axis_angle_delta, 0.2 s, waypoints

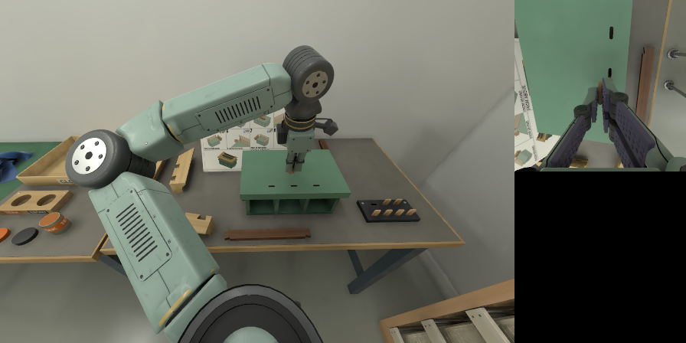R 603 -138 1020, 17 -9 -98, -98 6 -18, 5. Base. Camera 238 -7 1350, 72 -6 -69, -8 -100 0

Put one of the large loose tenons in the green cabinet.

position: 0.1 4.1 -1.5; rotation: 0.47 0.88 -0.01 8.3; gripper: 0.0
base: 0.0 0.0 0.0
